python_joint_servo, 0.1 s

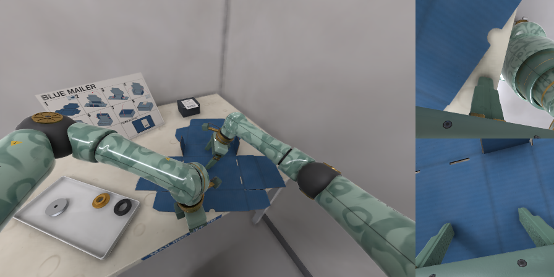R joints 70 11 -59 63 102 -92 -24, 584 -1 18, -1 48 -88, 100 3 0, 99. L joints 98 18 -111 121 105 -86 62, 329 45 13, -5 1 -100, -92 -38 4, 0. Torso joints 276. Base. Head 0 42. Camera 172 0 498, 75 0 -67, 0 -100 0
right.servo_j([1.217, 0.189, -1.032, 1.095, 1.780, -1.606, -0.418])
right.gripper.move(0.099)
left.servo_j([1.715, 0.314, -1.945, 2.116, 1.826, -1.494, 1.079])
left.gripper.move(0.000)
torso.move(0.276)
base.move(0.000, 0.000, 0.000)
head.move(-0.002, 0.732)

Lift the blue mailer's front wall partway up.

right.servo_j([1.204, 0.178, -1.041, 1.071, 1.761, -1.594, -0.435])
left.servo_j([1.710, 0.324, -1.946, 2.104, 1.829, -1.493, 1.056])
torso.move(0.274)
